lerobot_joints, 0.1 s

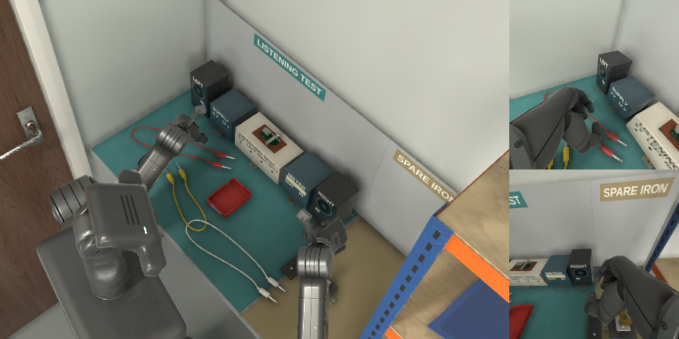R joints 41 19 -48 103 27 -65 76, 513 37 1000, 6 64 -77, 100 -9 0, 10, tips 18 29 107, 18 65 108, 6 43 74, -10 40 66, -22 39 60. L joints 3 15 24 111 -7 -79 83, 434 495 924, 60 -8 -79, 0 -99 10, 11, tips 18 -28 106, 18 -64 108, 6 -44 74, -10 -41 66, -21 -39 60. Torso joints 378. Base. Camera -63 -465 2311, 34 46 -82, 85 -53 5
{"right_j1.pos": 41.1, "right_j2.pos": 19.1, "right_j3.pos": -48.1, "right_j4.pos": 102.8, "right_j5.pos": 27.4, "right_j6.pos": -64.9, "right_j7.pos": 75.6, "right_grip.pos": 11, "right_thumb_x.pos": 17.7, "right_thumb_y.pos": 28.8, "right_thumb_z.pos": 106.7, "right_index_x.pos": 17.9, "right_index_y.pos": 64.5, "right_index_z.pos": 108.0, "right_middle_x.pos": 6.3, "right_middle_y.pos": 43.3, "right_middle_z.pos": 74.2, "right_ring_x.pos": -10.0, "right_ring_y.pos": 40.4, "right_ring_z.pos": 65.9, "right_little_x.pos": -21.7, "right_little_y.pos": 39.1, "right_little_z.pos": 59.7, "left_j1.pos": 3.4, "left_j2.pos": 15.4, "left_j3.pos": 23.5, "left_j4.pos": 111.4, "left_j5.pos": -7.2, "left_j6.pos": -79.1, "left_j7.pos": 83.1, "left_grip.pos": 11, "left_thumb_x.pos": 17.5, "left_thumb_y.pos": -28.2, "left_thumb_z.pos": 106.1, "left_index_x.pos": 17.9, "left_index_y.pos": -64.3, "left_index_z.pos": 107.6, "left_middle_x.pos": 6.3, "left_middle_y.pos": -44.0, "left_middle_z.pos": 74.1, "left_ring_x.pos": -9.8, "left_ring_y.pos": -40.6, "left_ring_z.pos": 65.9, "left_little_x.pos": -20.9, "left_little_y.pos": -38.9, "left_little_z.pos": 59.8, "t1.pos": 378.1, "forward.pos": 0.0, "left.pos": 0.0, "turn_left.pos": 0.0}

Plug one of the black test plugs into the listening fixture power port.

{"right_j1.pos": 41.2, "right_j2.pos": 19.1, "right_j3.pos": -48.1, "right_j4.pos": 102.9, "right_j5.pos": 27.5, "right_j6.pos": -65.1, "right_j7.pos": 75.6, "right_grip.pos": 11, "right_thumb_x.pos": 17.7, "right_thumb_y.pos": 28.3, "right_thumb_z.pos": 106.2, "right_index_x.pos": 17.9, "right_index_y.pos": 64.6, "right_index_z.pos": 108.0, "right_middle_x.pos": 6.1, "right_middle_y.pos": 43.4, "right_middle_z.pos": 74.9, "right_ring_x.pos": -10.1, "right_ring_y.pos": 40.8, "right_ring_z.pos": 65.9, "right_little_x.pos": -21.1, "right_little_y.pos": 39.1, "right_little_z.pos": 60.3, "left_j1.pos": 2.8, "left_j2.pos": 16.1, "left_j3.pos": 24.4, "left_j4.pos": 104.3, "left_j5.pos": -13.4, "left_j6.pos": -76.7, "left_j7.pos": 87.5, "left_grip.pos": 11, "left_thumb_x.pos": 17.8, "left_thumb_y.pos": -28.8, "left_thumb_z.pos": 106.0, "left_index_x.pos": 17.6, "left_index_y.pos": -65.1, "left_index_z.pos": 107.8, "left_middle_x.pos": 6.3, "left_middle_y.pos": -44.3, "left_middle_z.pos": 74.3, "left_ring_x.pos": -9.8, "left_ring_y.pos": -40.8, "left_ring_z.pos": 66.0, "left_little_x.pos": -20.6, "left_little_y.pos": -38.7, "left_little_z.pos": 60.0, "t1.pos": 377.3, "forward.pos": 0.0, "left.pos": 0.0, "turn_left.pos": 0.0}
